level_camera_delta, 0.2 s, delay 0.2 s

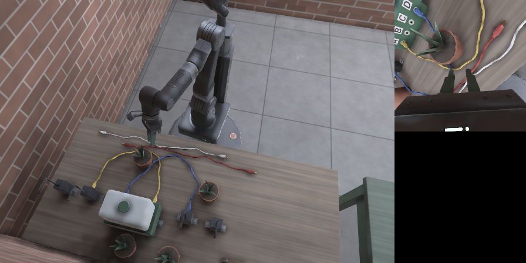R -208 1035 519, -9 89 -44, -48 34 81, 25. Base. Camera 1981, 0 88 48, 100 0 0

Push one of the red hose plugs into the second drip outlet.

R430502544514531500500 B500500500
